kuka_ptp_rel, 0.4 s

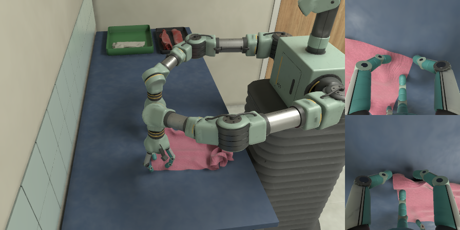R joints 89 17 -98 67 -118 98 61, 601 -103 27, 0 0 -100, -76 65 0, 54, tips 0 -34 147, 30 17 147, -31 18 146. L joints 88 16 -101 63 -115 95 61, 614 113 15, 0 0 -100, 73 68 0, 55, tips 0 34 147, 31 -18 147, -31 -17 147. Torso joints 344. Base. Camera 660 934 874, -10 -79 -61, -99 13 0

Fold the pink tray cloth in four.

R: PTP_REL {A1 0.01, A2 0.02, A3 0.00, A4 0.06, A5 -0.01, A6 0.00, A7 0.04}
R: GRIP(37.3)
R: SET_thumb({thumb_x 0.0, thumb_y 7.1, thumb_z 0.0})
R: SET_index({index_x -5.1, index_y -3.1, index_z 0.0})
R: SET_middle({middle_x 4.2, middle_y -2.1, middle_z 0.0})
L: PTP_REL {A1 0.04, A2 0.06, A3 0.02, A4 0.50, A5 -0.08, A6 0.01, A7 0.43}
L: GRIP(40.7)
L: SET_thumb({thumb_x 0.0, thumb_y -6.0, thumb_z 0.0})
L: SET_index({index_x -3.8, index_y 2.2, index_z -0.4})
L: SET_middle({middle_x 2.7, middle_y 1.4, middle_z 0.0})
